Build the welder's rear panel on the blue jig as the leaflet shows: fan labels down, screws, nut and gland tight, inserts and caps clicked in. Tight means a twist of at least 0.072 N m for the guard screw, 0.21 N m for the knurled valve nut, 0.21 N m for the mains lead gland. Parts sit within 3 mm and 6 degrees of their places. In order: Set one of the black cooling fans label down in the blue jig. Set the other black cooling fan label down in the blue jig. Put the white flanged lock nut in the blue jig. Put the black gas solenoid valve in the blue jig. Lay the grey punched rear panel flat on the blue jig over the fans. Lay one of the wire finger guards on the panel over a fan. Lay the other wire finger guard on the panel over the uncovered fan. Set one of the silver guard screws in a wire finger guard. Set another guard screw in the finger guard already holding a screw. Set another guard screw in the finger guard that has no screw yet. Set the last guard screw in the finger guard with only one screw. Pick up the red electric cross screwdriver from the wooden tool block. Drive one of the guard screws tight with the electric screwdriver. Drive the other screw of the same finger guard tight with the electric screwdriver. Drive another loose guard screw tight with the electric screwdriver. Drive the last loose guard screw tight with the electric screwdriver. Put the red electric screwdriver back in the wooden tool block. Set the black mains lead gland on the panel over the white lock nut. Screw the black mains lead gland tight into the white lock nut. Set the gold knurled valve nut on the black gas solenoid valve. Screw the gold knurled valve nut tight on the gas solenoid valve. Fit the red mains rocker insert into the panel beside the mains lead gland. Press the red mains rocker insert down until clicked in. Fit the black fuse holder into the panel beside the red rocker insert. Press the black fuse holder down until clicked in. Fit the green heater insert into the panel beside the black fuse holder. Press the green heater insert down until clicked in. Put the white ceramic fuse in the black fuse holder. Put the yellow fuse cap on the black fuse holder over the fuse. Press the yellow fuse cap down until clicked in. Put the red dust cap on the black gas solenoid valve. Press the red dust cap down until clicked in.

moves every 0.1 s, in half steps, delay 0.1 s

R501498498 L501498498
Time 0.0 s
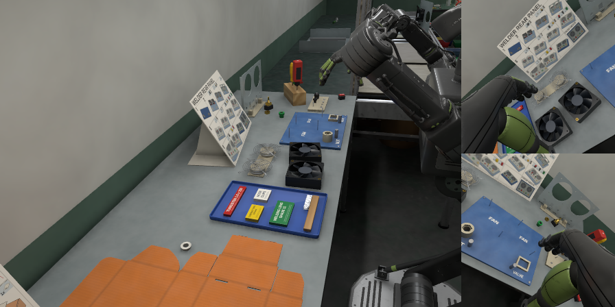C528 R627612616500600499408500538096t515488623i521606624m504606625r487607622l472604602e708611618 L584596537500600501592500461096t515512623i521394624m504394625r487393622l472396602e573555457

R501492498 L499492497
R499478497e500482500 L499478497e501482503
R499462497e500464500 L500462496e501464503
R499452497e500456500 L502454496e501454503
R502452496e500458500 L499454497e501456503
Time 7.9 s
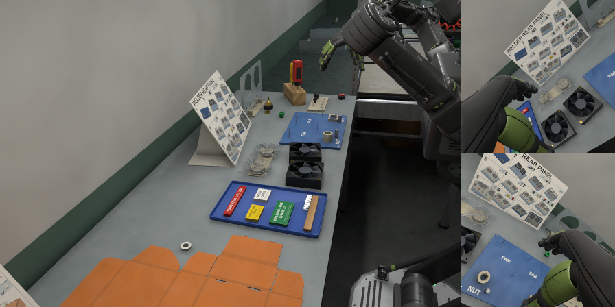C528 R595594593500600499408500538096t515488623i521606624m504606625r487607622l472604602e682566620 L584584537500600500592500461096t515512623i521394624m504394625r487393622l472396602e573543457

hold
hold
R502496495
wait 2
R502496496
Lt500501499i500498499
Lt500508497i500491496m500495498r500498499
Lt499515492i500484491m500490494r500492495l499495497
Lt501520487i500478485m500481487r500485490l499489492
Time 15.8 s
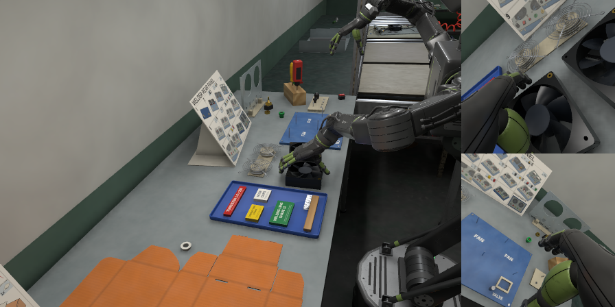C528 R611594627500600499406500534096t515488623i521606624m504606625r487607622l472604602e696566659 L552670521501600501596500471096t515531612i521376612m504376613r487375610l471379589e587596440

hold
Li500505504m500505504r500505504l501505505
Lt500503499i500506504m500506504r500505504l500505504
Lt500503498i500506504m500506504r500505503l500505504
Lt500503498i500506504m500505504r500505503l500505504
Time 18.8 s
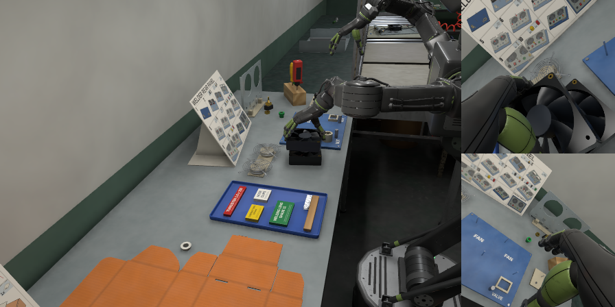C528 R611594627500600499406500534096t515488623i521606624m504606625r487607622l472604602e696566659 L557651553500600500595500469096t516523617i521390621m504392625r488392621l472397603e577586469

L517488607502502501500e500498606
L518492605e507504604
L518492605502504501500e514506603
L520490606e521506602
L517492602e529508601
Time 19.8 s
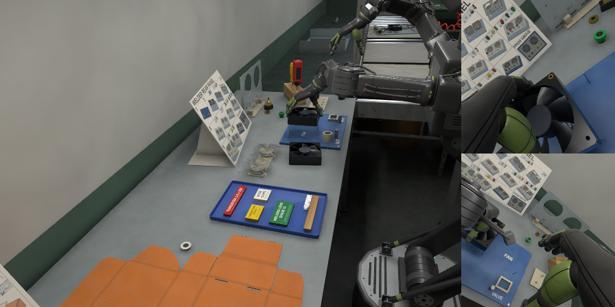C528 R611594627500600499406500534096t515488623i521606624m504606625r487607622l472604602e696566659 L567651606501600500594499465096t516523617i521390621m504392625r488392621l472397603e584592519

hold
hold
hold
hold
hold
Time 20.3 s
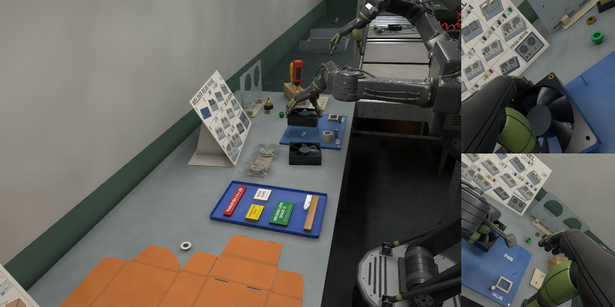C528 R611594627500600499406500534096t515488623i521606624m504606625r487607622l472604602e696566659 L566652606501600501594499465096t516523617i521390621m504392625r488392621l472397603e585595519

hold
hold
L501504494503500499500
L502510492505502498500e494522489
L502508492
hold
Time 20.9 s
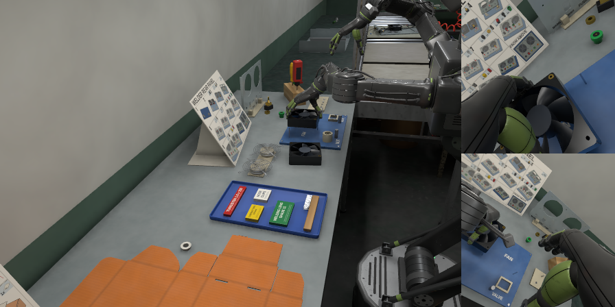C528 R611594627500600499406500534096t515488623i521606624m504606625r487607622l472604602e696566659 L567654606502600502593499464096t516523617i521390621m504392625r488392621l472397603e584597518

hold
hold
L502494501
L502492501500498500500e504510506
L503494499e504518506
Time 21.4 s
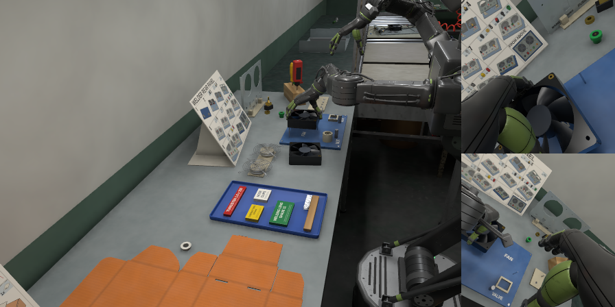C528 R611594627500600499406500534096t515488623i521606624m504606625r487607622l472604602e696566659 L566654606502600503593499464096t516523617i521390621m504392625r488392621l472397603e584598518

L502500496e503520503
hold
hold
hold
hold
L503500499
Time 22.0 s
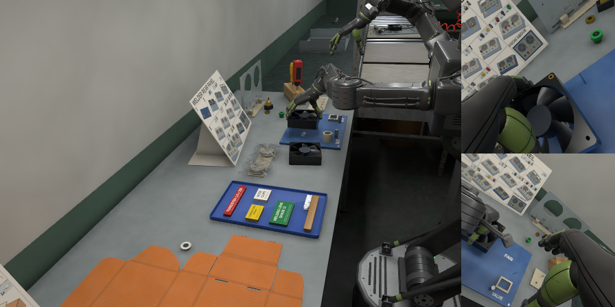C528 R611594627500600499406500534096t515488623i521606624m504606625r487607622l472604602e696566659 L566654606502600503594499465096t516523617i521390621m504392625r488392621l472397603e584601518

L502506496503502499500
L502504496
hold
hold
hold
L503504499t497496501m501509501r500507502l500502501
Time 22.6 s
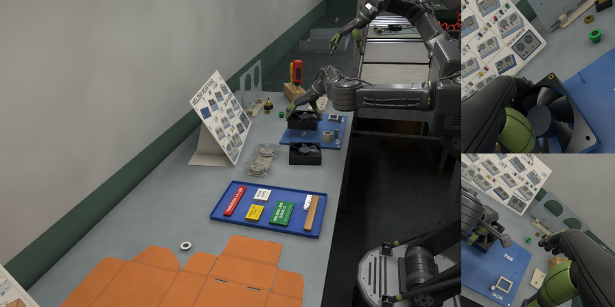C528 R611594627500600499406500534096t515488623i521606624m504606625r487607622l472604602e696566659 L566655606502600504593499464096t516523617i521390621m504392625r488392621l472396603e584602517

L503512499
L503518497500500500500
L503520497
L503522497
L503524497
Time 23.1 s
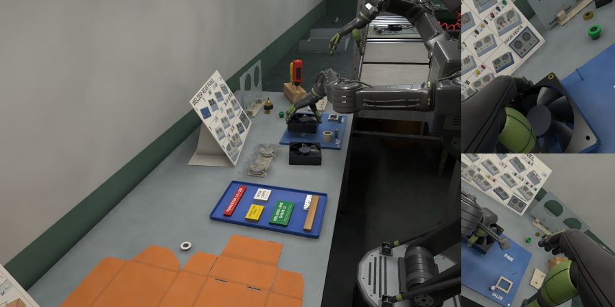C528 R611594627500600499406500534096t515488623i521606624m504606625r487607622l472604602e696566659 L566659606502600504593499464096t516523617i521390621m504392625r487392621l472397603e584604517

L503522497
L503520497500500500500
L503516497e506524505
L503514497e506526505
L503508497500500500500e505516504
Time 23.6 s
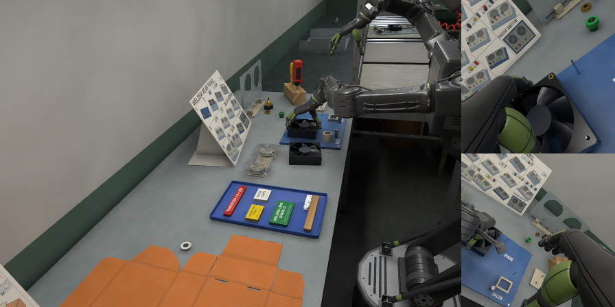C528 R611594627500600499406500534096t515488623i521606624m504606625r487607622l472604602e696566659 L566666606502600503593500464096t516523617i521390621m504392625r487392621l472397603e585609518

hold
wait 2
L503498497t501498501i500504502m501504501r500504501l500501500
Lt500499500i500500501m500500501r500500501l501500500
Lt499502499i500498499m500498499r500498499l500498499
Lt500504497i500498497m500496497r500496498l500496497
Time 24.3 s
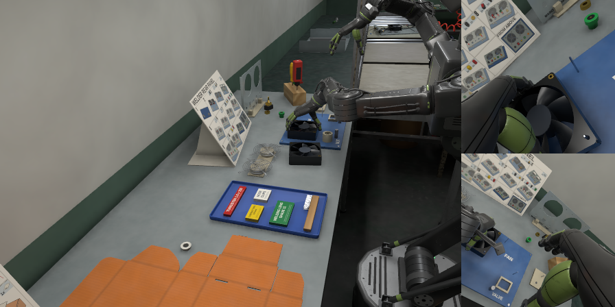C528 R611594627500600499406500534096t515488623i521606624m504606625r487607622l472604602e696566659 L566667606501600503593500464096t516523617i521387621m504391625r487391621l472397603e585611518

Lt499508495i500492493m500490492r500486489l499488491
Lt498508493i500490492m500486489r500486489l500490492
Lt499502498i500493496m500491493r500491493l499490492
Lt500498501i500498499l500495495
Li500501501
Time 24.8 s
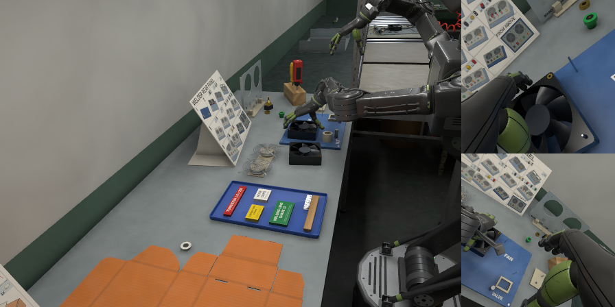C528 R611594627500600499406500534096t515488623i521606624m504606625r487607622l472604602e696566659 L567667606502600503593499464096t515532611i521378613m504377615r487376611l472385594e585611518

Lt500498501
L501488498m500501500
L501472498l500500501
L501454498
L500444496l500499500
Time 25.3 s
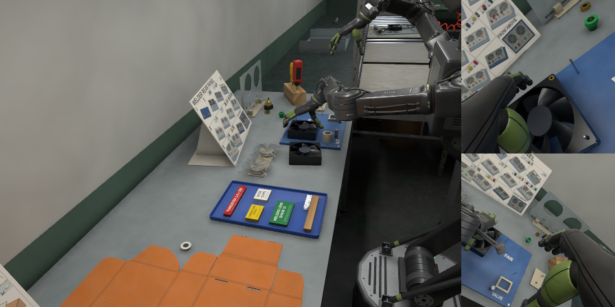C528 R611594627500600499406500534096t515488623i521606624m504606625r487607622l472604602e696566659 L567665606502600503593499465096t515529613i521378614m504378615r487377611l471381591e585610518

L502444496
L501452498
L501466498
hold
hold
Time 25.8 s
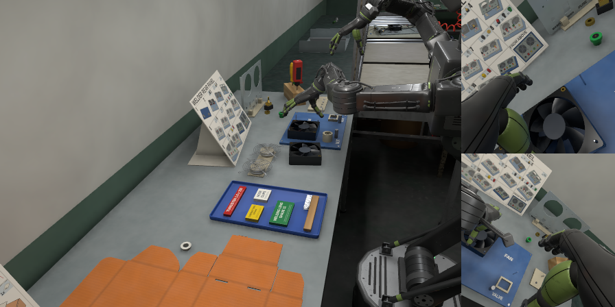C528 R611594627500600499406500534096t515488623i521606624m504606625r487607622l472604602e696566659 L566652606502600503593500465096t515528613i521378614m504378615r487377611l472382591e584604517

hold
Rt500499500i500502500
Rt500493497i500508496m500504498r500502499
Rt500485492i500517491m500513493r500509495l500505497
Rt500480486i500521485m500518488r500517489l499512491
Rt498483487i500518486m500518486r500518487l499515488
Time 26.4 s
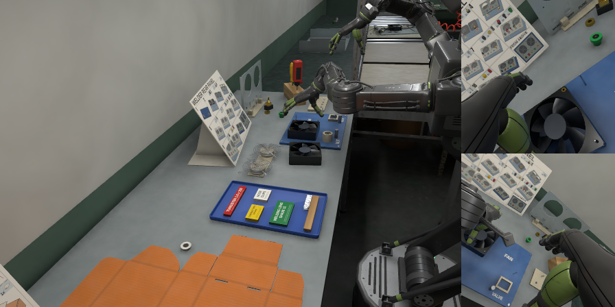C528 R611594627500600499406500534096t515481620i521611622m504611623r487610620l472605602e696566659 L566652606502600503593499464096t515528613i521378614m504378615r487377611l472382591e584604517

Rt500490492i500511490m500512490r500511491l498515486
Ri500505494m500507494r500509493
Rt501498497i500502498r500505496l499506493
Ri500500499l499503496
R498496490t500505504i500495504m500495504r500495504l501497503 L502486496
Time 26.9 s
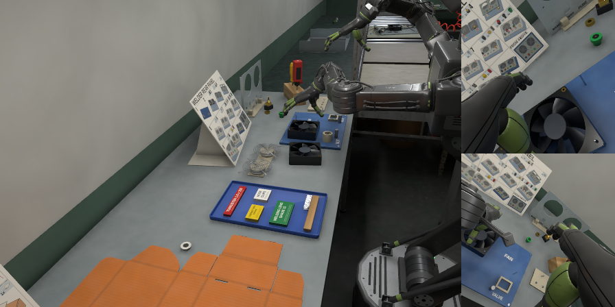C528 R611594627500600499406500534096t515464608i521630607m504630608r487630606l470623586e696566659 L566652606502600503593499464096t515528613i521378614m504378615r487377611l472382591e584604517

R489494482t500505505i500494505 L502470495
R476504465500498500500m500495504 L500450480e492472490
R463528446500496500500t500502501i500499501m500499500 L500434456e481462465
R452548432500494500500t500513506i500493503m500496501 L498430431500498500500
R450556427500494500500t500502501i500498501m500499500l499503497 L501442412498498499500
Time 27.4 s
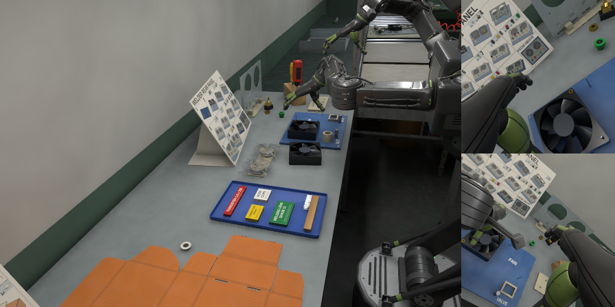C528 R606596621500600499405500533096t515469611i521624612m504625612r487625610l472618592e690561657 L567643602501600503593500464096t515528613i521378614m504378615r487377611l472382591e582598513

R448556426499494502500t500508505i500494503m500497502e424474478 L500448403
R449558428499494502500t501515507i500491504m500495502e420476472 L502454400
R451558429499496502500t500494497i500503499m500501501e416484468 L502452400
R449558428499496502500e411494464 L503454398
R449558428497494501500e409500458 L503454398
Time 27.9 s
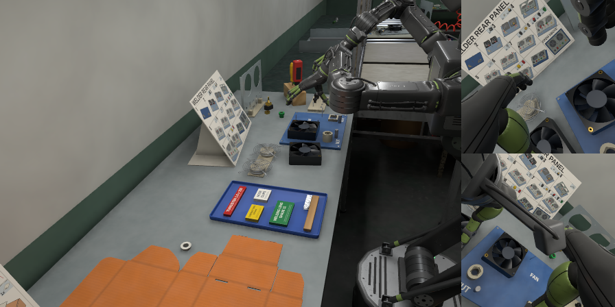C528 R592612602500600499404500528096t515483619i521616616m504621614r487625610l471620589e669555650 L566629577501600503594500465096t515528613i521378614m504378615r487377611l472382591e576592491

R449560428497494501500t500495497e411506455 L503454398496500498500
R449558428499496502500 L503454398
R447558428499496502500 L502452400
R447558428499494502500 L501452397
R449558428499494502500e423530438 L502454400
